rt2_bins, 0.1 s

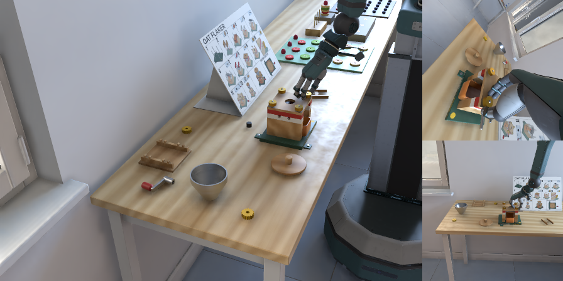R 406 -310 132, -10 -24 -97, 92 -39 0, 31, tips 15 24 124, 20 68 125, 4 72 127. Base. Camera 1742 47 849, -74 -39 -54, -44 90 -5

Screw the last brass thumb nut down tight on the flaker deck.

0 128 128 128 127 127 130 176 128 128 128 128 128 128 128 128 128 128 128 128
